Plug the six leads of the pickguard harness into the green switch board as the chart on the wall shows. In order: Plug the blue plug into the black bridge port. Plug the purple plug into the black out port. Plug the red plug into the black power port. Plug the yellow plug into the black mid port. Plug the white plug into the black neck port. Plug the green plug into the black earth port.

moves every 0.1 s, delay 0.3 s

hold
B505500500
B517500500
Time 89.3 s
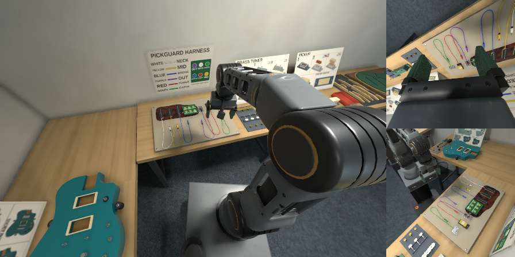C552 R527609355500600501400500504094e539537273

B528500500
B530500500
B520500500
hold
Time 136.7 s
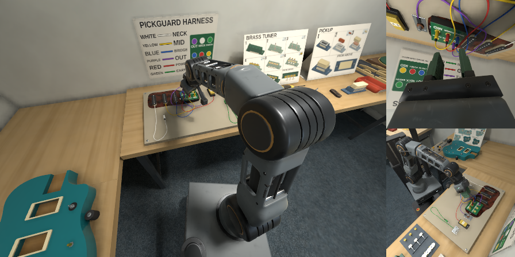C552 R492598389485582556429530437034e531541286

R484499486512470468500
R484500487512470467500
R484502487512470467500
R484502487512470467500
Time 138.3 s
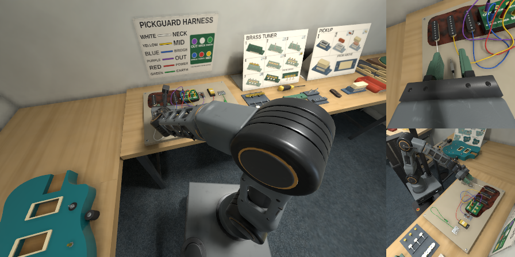C552 R462608366478545587597504523034e526539275

R500504500499500500500
hold
hold
hold
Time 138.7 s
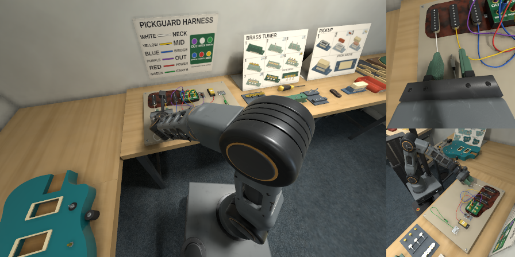C552 R460614365478547585597500525034e523540278

R500500501
hold
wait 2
R500502499500498500480
R500505498500496500500
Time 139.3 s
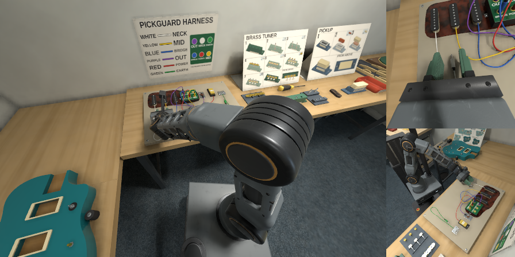C552 R460614365478548585597500525034e523540278

R501507498500496500500
R501509499500497500500
R501509500500498500500
R500508500
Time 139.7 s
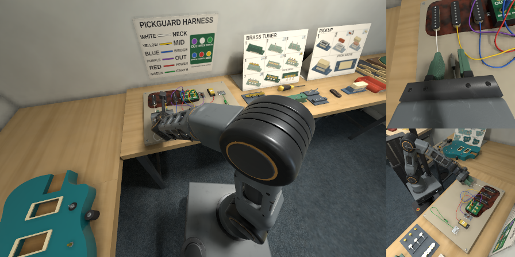C552 R460615365475548584596500528026e523540278

R500506500
R500504500
R500502500
hold
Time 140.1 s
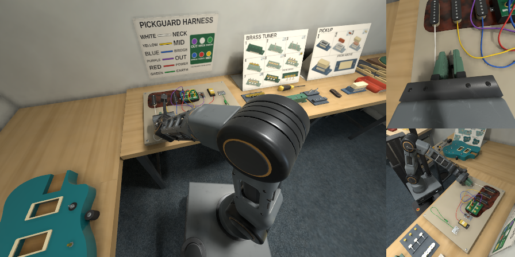C552 R460619365473548584595500531014e522541279

hold
R500501500500500500486
hold
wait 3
R500501500
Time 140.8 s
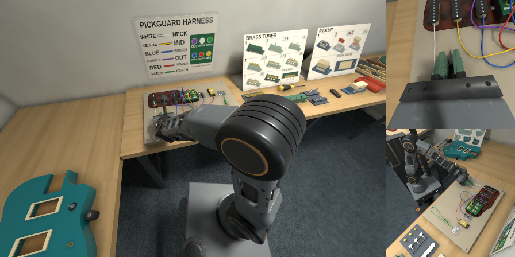C552 R460619365473547584595500531014e521541280

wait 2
R500494500501500501500
R501486502502500502500
R504473506504502505500
R509465512505506507500
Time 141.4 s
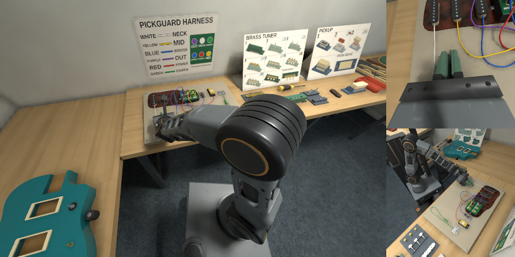C552 R460619365473547584595500531008e521541280

R516461521503516512500
R522462529500527516500
R525470530495535519500
R525479527490539521500
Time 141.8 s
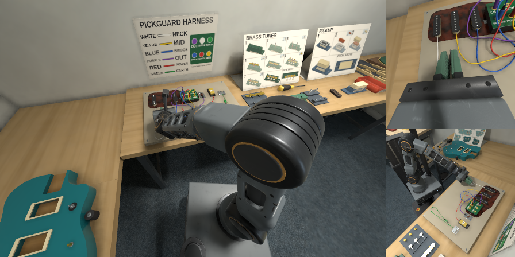C552 R462609367473541587596505527008e525539277

R524487525485539522500
R521493523482537523500
R519496521479534525500
R517498519477531527500
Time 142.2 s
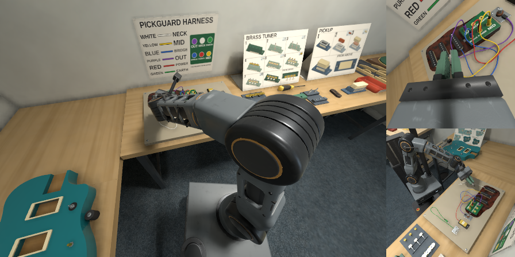C552 R472596379504544590593531481008e524540279

R516500519475527530500
R514502520473523532500
R512503521473518534500
R511504522474513537500
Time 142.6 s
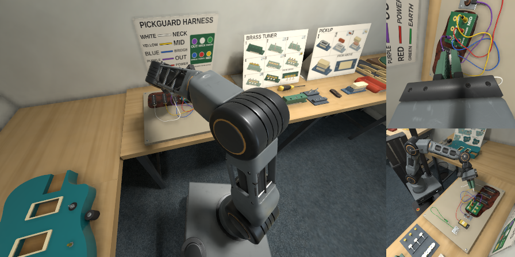C552 R481594388522574564555545429008e520544290

R512507524475509539500
R513511527477506538500
R513520527483504529500
R512526524490503518500
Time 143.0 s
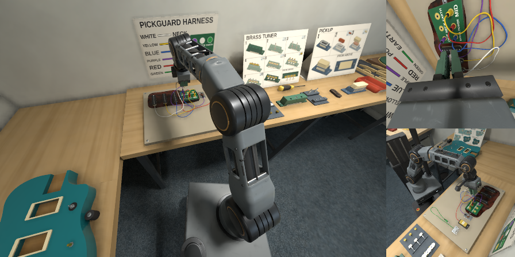C552 R486595397492596526513527405008e523552306

R507526516494502508500
R504523509497501502500
R501516504498501500500
R501509501
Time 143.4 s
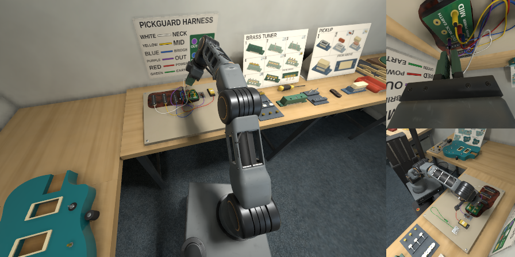C552 R492603408454589504500504400008e529566323

R500504500
hold
hold
hold
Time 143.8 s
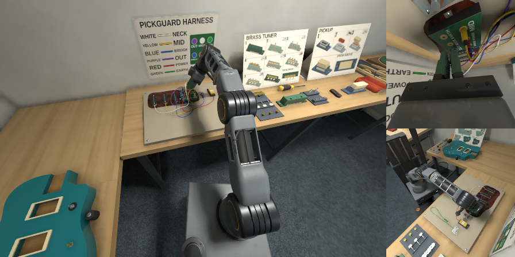C552 R493610410452588501499500400008e530571326

R500500500
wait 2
R501503500
R501506500
R501507500
R500506500
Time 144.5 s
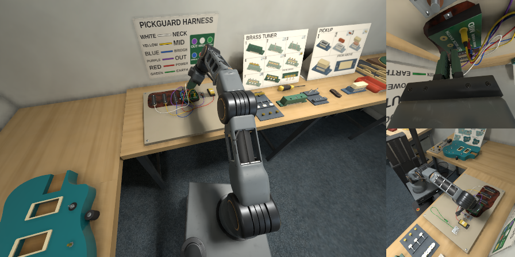C552 R493610410452588501499501400008e530571326

R500505499
R500505499
R500506500
hold
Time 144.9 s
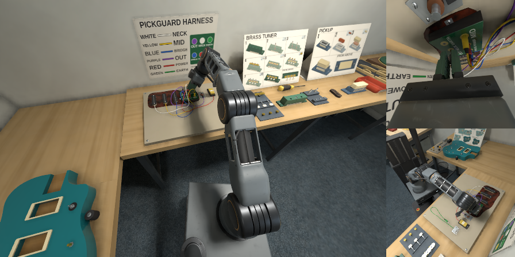C552 R493613410452588501499500400008e530570326

R500505500499500499500
hold
hold
R501506500
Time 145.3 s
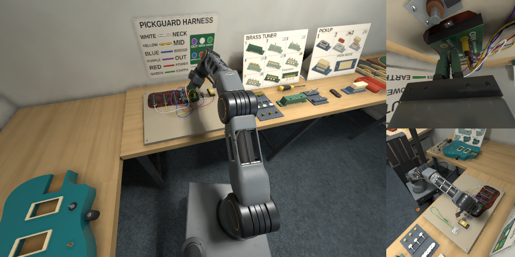C552 R493614410452587501499501400008e530570326

R501510500
R500513500
R500515500
R500514500
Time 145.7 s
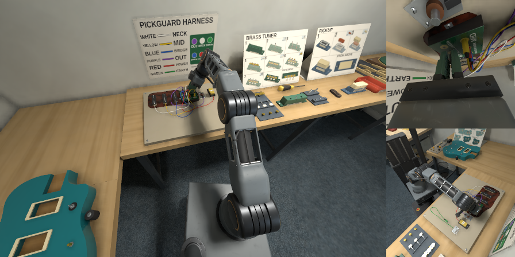C552 R493615411451587501499501400008e530570327

R500513500
hold
hold
R500507500
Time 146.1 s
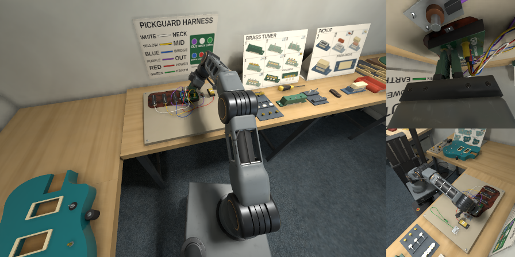C552 R493616411450587502498501400008e530570327

R500501500499499497510
R500500500499499498509
hold
hold
hold
